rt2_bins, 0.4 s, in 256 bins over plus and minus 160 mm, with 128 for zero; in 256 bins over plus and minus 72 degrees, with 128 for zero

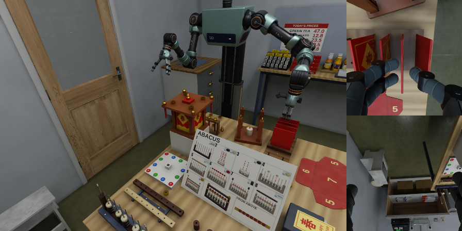R 541 -237 379, 56 0 -83, 0 100 0, 126, tips 0 -75 146, 12 74 147, -12 74 147. L 385 570 186, -3 -2 -100, -100 2 2, 14, tips 0 16 146, 12 -15 147, -12 -15 147. Base. Camera 1465 702 795, -63 -58 -52, -64 76 -8

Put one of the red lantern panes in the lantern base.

0 128 128 128 128 128 128 0 128 128 128 128 128 128 128 128 128 130 134 121 129 128 132 225 128 128 128 128 128 128 128 128 128 128 128 128
